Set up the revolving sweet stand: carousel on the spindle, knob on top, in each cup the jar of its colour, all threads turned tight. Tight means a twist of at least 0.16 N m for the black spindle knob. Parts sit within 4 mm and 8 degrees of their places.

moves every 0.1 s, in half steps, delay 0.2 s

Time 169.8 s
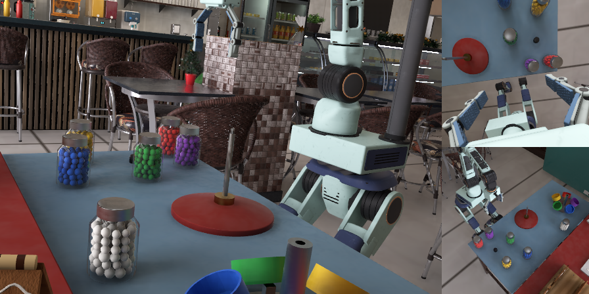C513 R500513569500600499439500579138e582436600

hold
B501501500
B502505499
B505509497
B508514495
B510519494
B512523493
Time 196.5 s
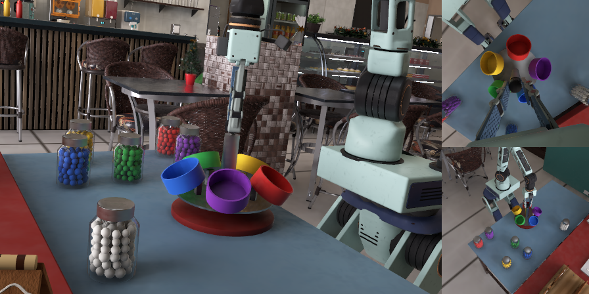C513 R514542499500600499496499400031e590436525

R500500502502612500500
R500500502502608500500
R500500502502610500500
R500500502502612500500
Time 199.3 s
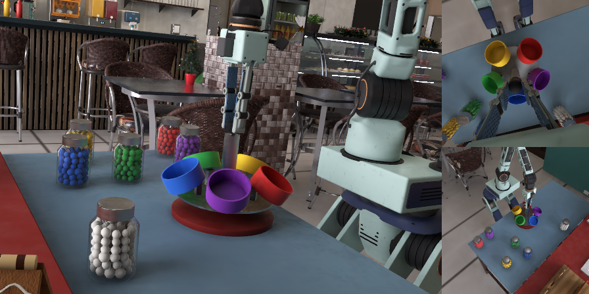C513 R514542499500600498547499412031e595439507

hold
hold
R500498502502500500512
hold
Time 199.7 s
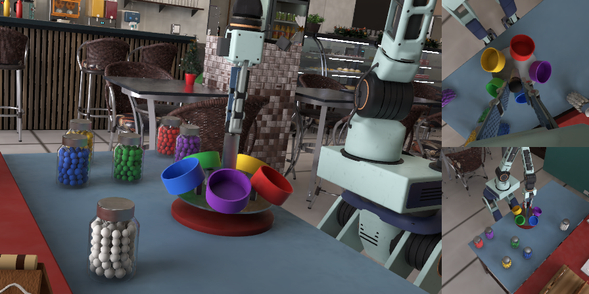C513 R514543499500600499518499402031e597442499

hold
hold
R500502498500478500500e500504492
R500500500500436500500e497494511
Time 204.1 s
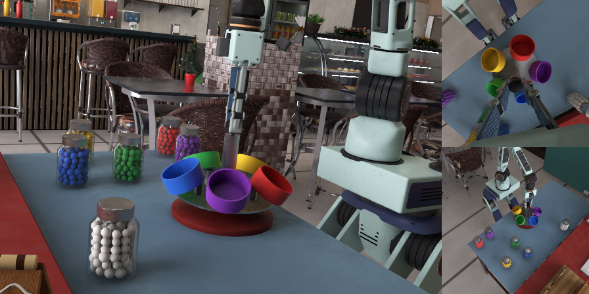C513 R514542499500600499518499402031e590436525

R500500500500596500500
R500500502500608500500
R500500502500610500500
R500500502500610500500e501500489
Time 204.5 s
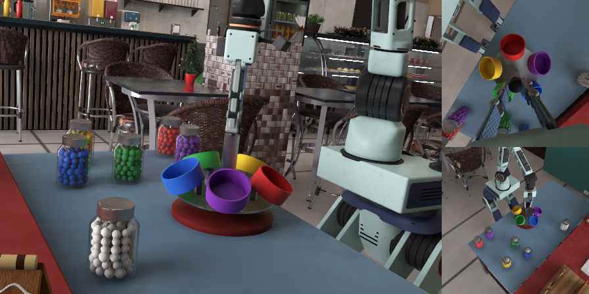C513 R514542499500600499485499401031e590436525

R500500502500610500500
R500500502502610500500
R500500502502612500500
R500500502500610500500
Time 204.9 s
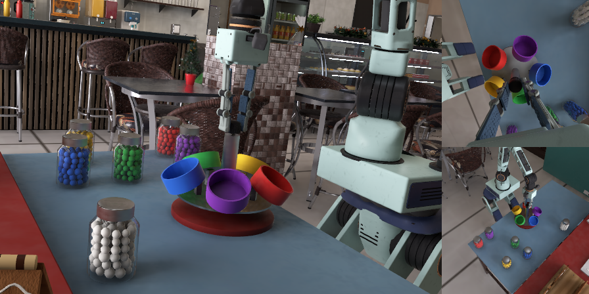C513 R514542498500600499417499444031e590436524

R500500502500608500500
R500500502502610500500
R500500502502612500500
R500500502500610500500
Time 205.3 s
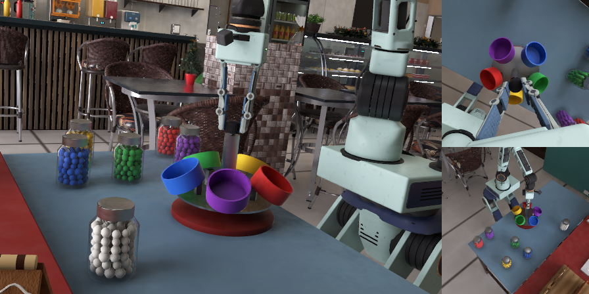C513 R514542498500600499406500534031e590436523

R500500502500608500500
R500500502502612500500
R500500502502612500500e503502489
R500500502500610500500
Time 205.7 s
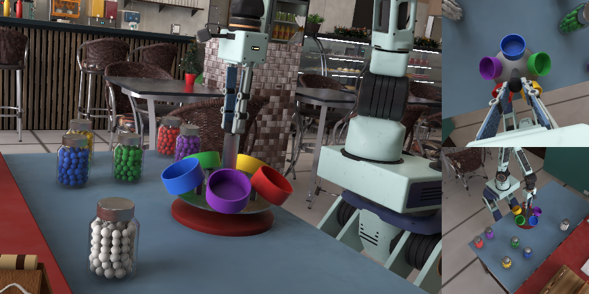C513 R514543499500600499453501588031e590436523

R500500502502608500500
R500500502502610500500
R500500502502612500500e505502486
R500500502502612500500
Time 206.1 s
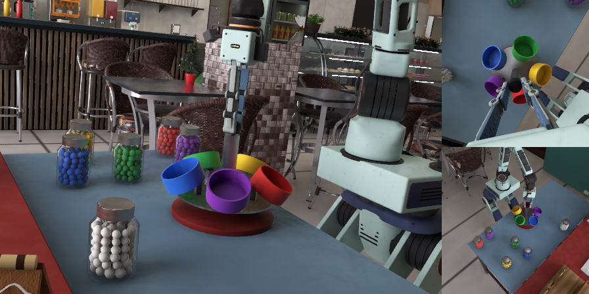C513 R514543499500600499544501590031e591436521

R500500500502612500500
R500500500502608500500e506502476
R500500500502610500500
R500500500502612500500e510506465
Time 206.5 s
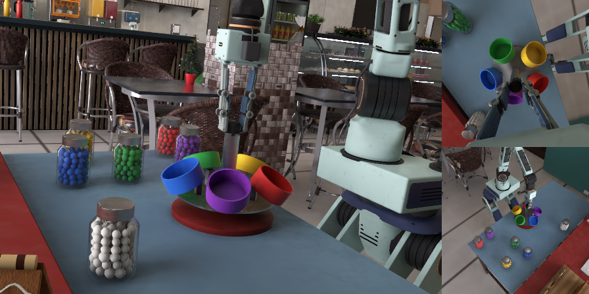C513 R514543499500600499596500527031e592437519

R500500502502612500500
R500498502502610500500e515514445
R500498502500608500500
R500500502502608500500e517532411
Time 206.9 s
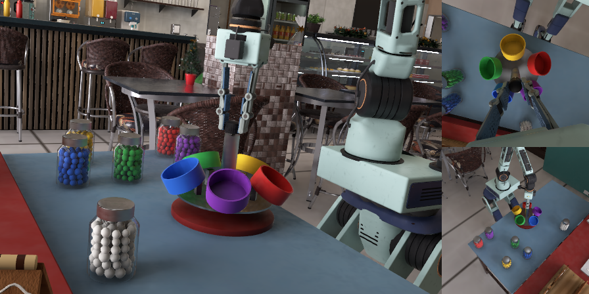C513 R514543499500600499584500447031e594438512

R500498502502588500500e514538406
R500498502502546500500
hold
R500498502500502500500
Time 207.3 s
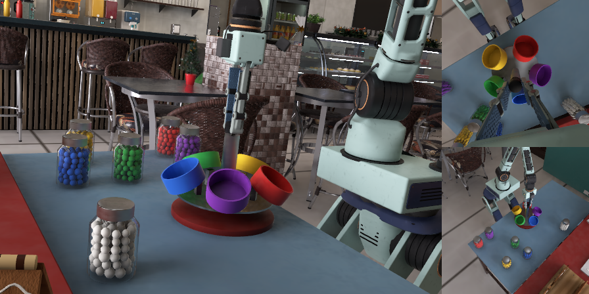C513 R514543498500600499523499403031e597444496

hold
hold
R500498502500500500512
hold
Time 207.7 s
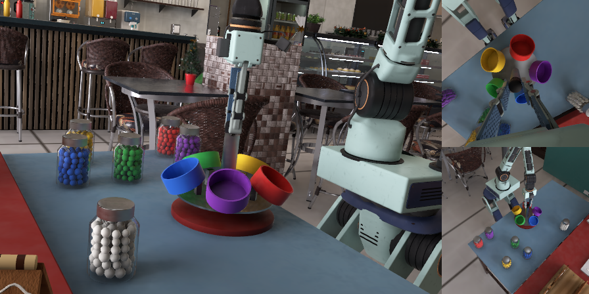C513 R514543498500600499517499402031e598445494

hold
hold
R500500498502482500500e500504492
R500500500500438500500e498496509
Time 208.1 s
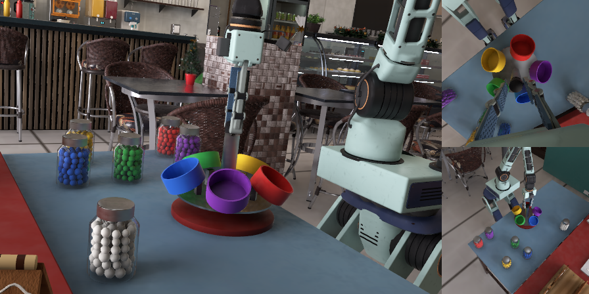C513 R514543499500600499517499401043e598444494

R500502500500404498500
R500500502500390498500e485468580
R498500500500390500500
R500500498498392500500
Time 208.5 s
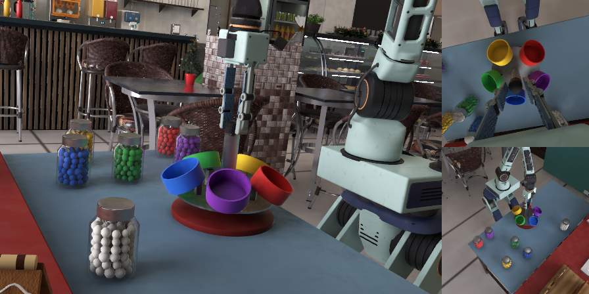C513 R514543499501600499556499417043e597443497

R500500498498392500500
R500500500500388500500
R500500500500390500500
R500500498500392500500
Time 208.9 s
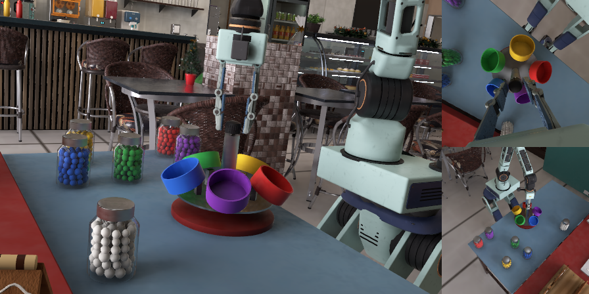C513 R514543499500600499600500496043e593438513

R500500500500392500500
R500500500500392500500
R500500502500388498500
R500500500500388498500
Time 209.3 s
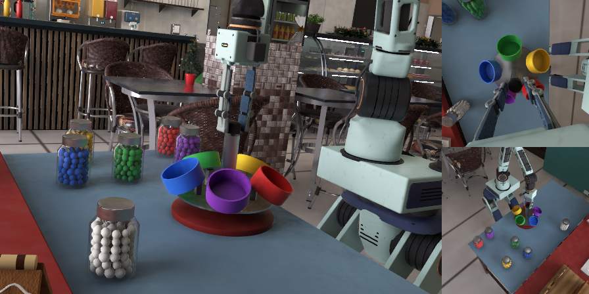C513 R514543499500600500571500571043e592437519

R500500500500390500500
R500500500500388500500
R500500500500390498500
R500500500500390498500e500500498
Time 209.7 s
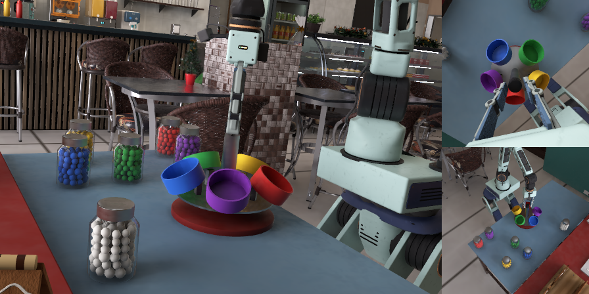C513 R514543499500600500504500600043e591436522

R500500500498390500500
R500500500498388500500
R500500500500392500500
R500500498500388500500
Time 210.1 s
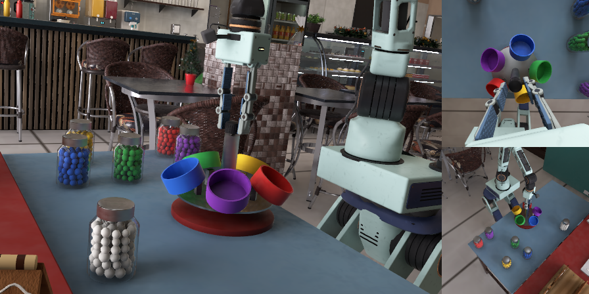C513 R514543499500600499428501570043e591436523

R500500500500390500500
R500500502500390500500
R500500500500390500500
R500500500500392500500
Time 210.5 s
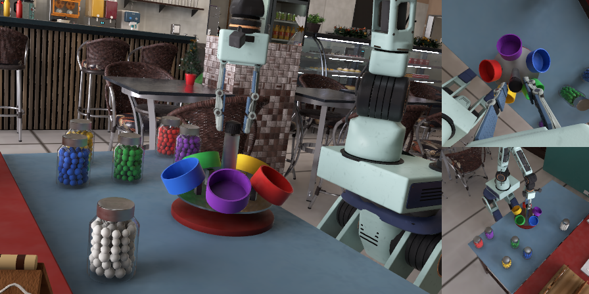C513 R514543499500600499401500483043e590436524

R500500500500392500500
R500500500500390500500
R500500500500388500500
R500500500500392500500
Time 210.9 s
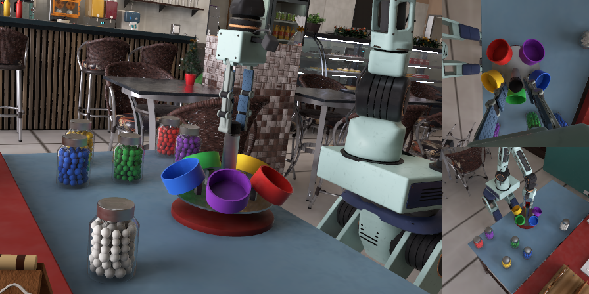C513 R514543499500600499437500422043e590436524

R500500500500406500500
R500500500500448500500
hold
hold
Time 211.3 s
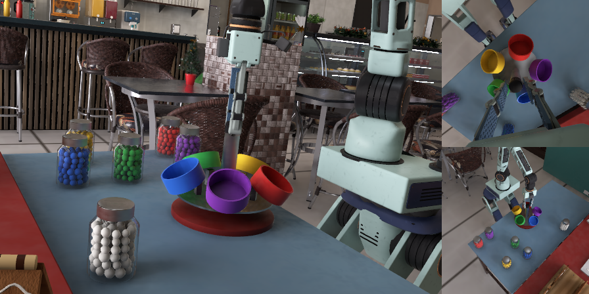C513 R514543499500600500516500401043e590436525

R500500500500502500460
R500500500500502500460
R500500500500500500460
R500500500500500500467
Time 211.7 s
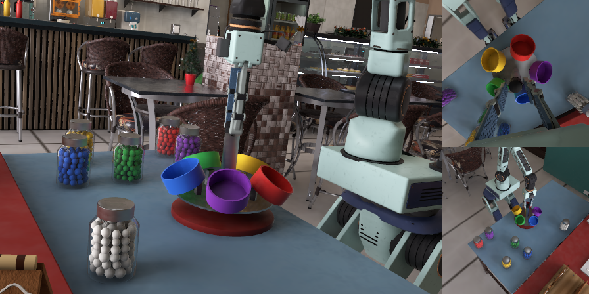C513 R514543499500600500518500402038e590436525

hold
hold
R498500500500516500500
R498500500500560500500
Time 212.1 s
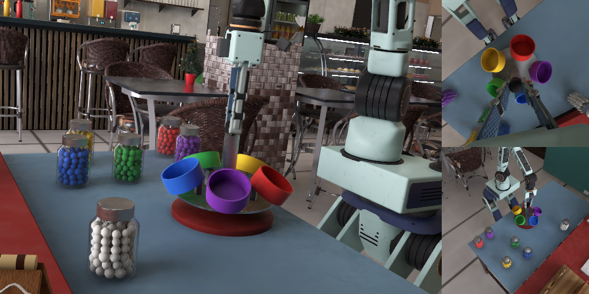C513 R514543499500600500518500402031e590436525

R500500500500596500500e502500491
R500500502500610500500
R500500502500610500500
R499500502500612500500
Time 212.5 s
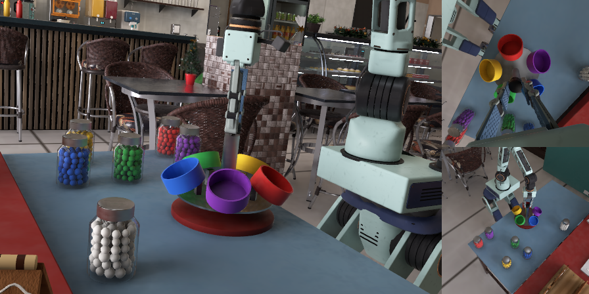C513 R514543498500600500468500405031e590436524

R500500502500612500500
R500500502500610500500
R500500502500610500500
R500500502500612500500
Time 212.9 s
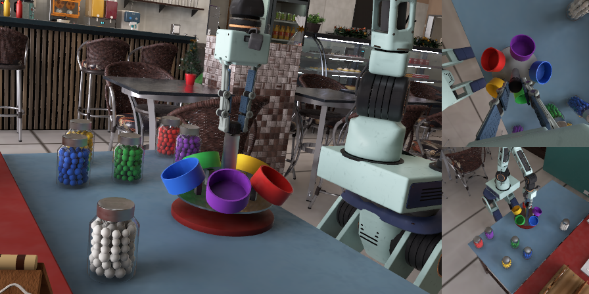C513 R514543498500600499408500460031e590436524

R500500502502608500500
R500500502502610500500e504500491
R500500502500612502500
R500500502502610500500
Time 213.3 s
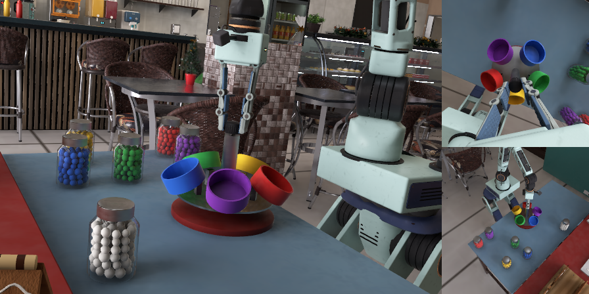C513 R514543498500600499405501532031e590436523

R500500502502610500500
R500500502502612500500
R502500501500610502500
R502500501502608501500e506500490
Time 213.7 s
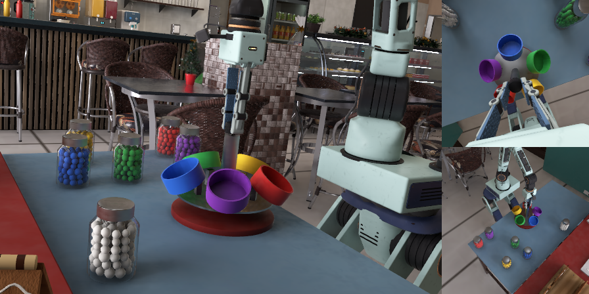C513 R514543498500600499461501592031e590436522

R502500501502610500500
R500500502502610500500
R500500502502610500500
R500500500502612500500
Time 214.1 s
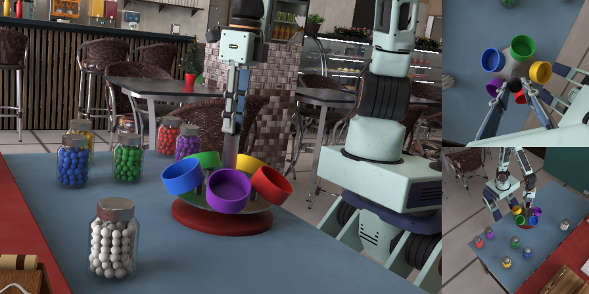C513 R514543499500600499551501586031e591436521

R500500500500610500500e506504476
R500500500500608500500
R500500500502610500500
R500500500502612500500
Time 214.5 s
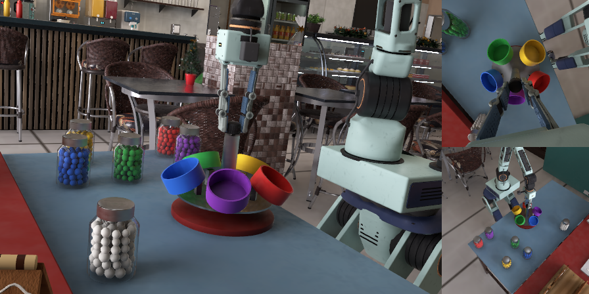C513 R514543499500600499598500519031e592437517

R500500500500612500500e514514447
R500500500500610500500
R500500500502612500500
R500498500502612500500
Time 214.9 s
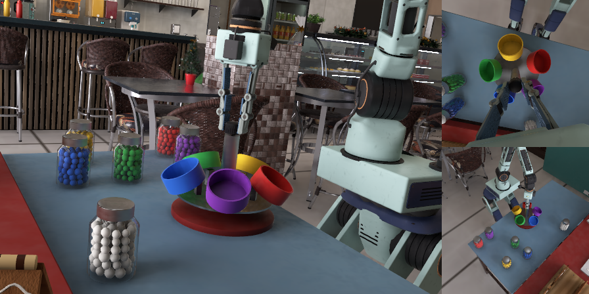C513 R514543499500600499586500449031e595438509

R500498500500592500500
R500498502500548500500
hold
hold
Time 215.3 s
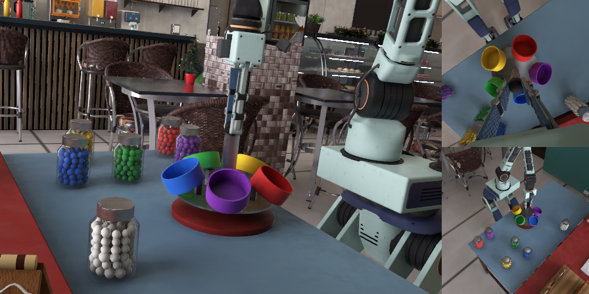C513 R514543498500600499519499402031e598444494

R500498502500500500512
hold
hold
hold
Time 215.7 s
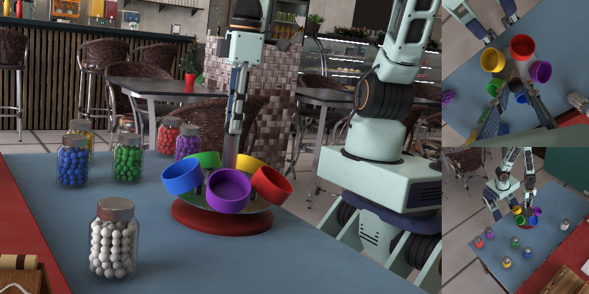C513 R514543499500600499518499402036e598445492

R500502498502496500500
R500500500500462500500e498500500
R500500500500418498500
R500500500500396498500e488470569
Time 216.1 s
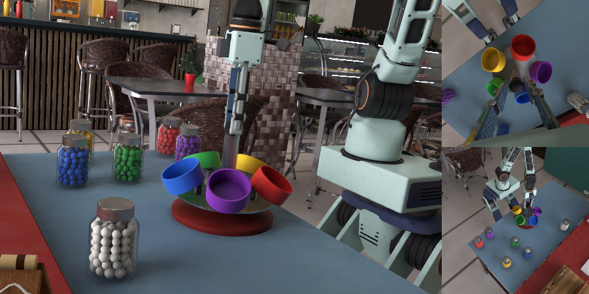C513 R514543499500600499519499402043e598445492

R498500500500392500500
R500500500498390500500
R500500498498390500500
R500500500500392500500
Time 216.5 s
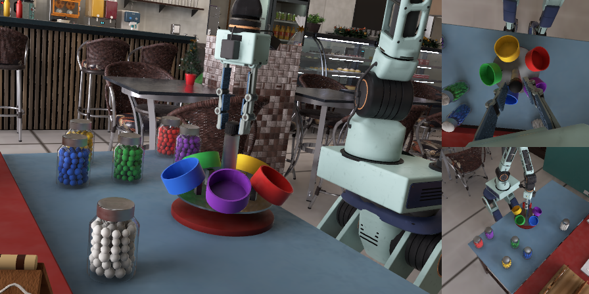C513 R514543499500600499585499447043e596441504

R500500500500392500500
R500500500500390500500
R500500500500388500500
R500500500500388500500
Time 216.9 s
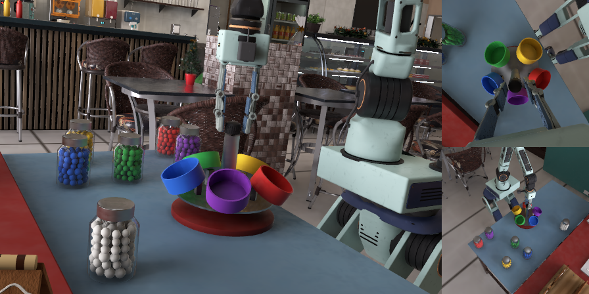C513 R514543499500600499599500516043e593437515

R500500500500388498500
R500500500500392498500
R500500498498392500500
R500500500498388500500
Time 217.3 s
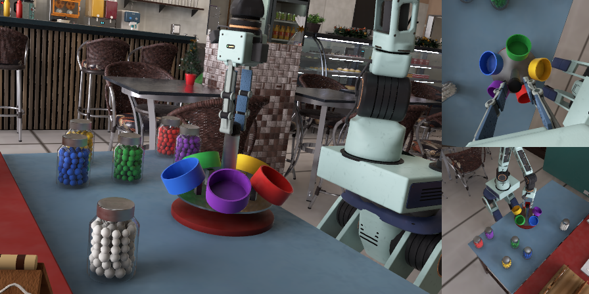C513 R514543499500600500545500589043e591437520

R500500502500388500500
R500500500500390500500
R500500500500388500500
R500500500500388500500
